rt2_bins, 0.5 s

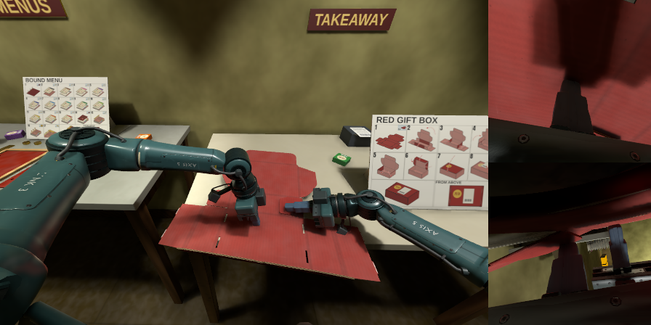R 522 2 29, 3 93 -37, -100 2 -2, 0. L 451 92 17, 6 -24 -97, 99 17 2, 0. Base. Head 17 34. Camera 112 26 454, 80 24 -56, 29 -96 0

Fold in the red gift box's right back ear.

0 101 59 147 124 128 124 255 128 128 128 128 128 128 255 128 128 128 128 128
